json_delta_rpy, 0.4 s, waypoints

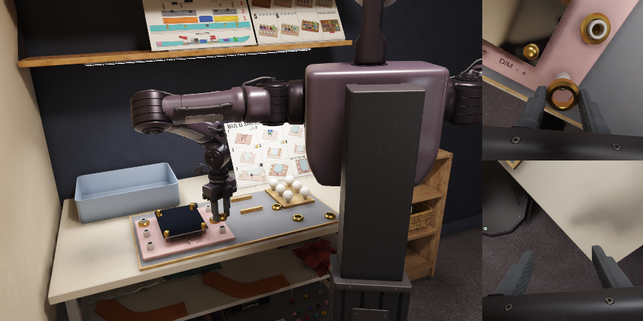R 426 -139 921, 0 0 -100, 99 -14 0, 69. L 217 411 870, 0 0 -100, 81 -58 0, 38. Base. Camera -868 169 1459, 93 14 -34, 14 -99 -4

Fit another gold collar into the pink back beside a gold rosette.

{"left": {"position": {"x": -1.2, "y": -0.2, "z": -17.7}, "grip": 0.26}, "base": {"forward": 0.1, "left": 0.0, "turn_left": 0.0}}
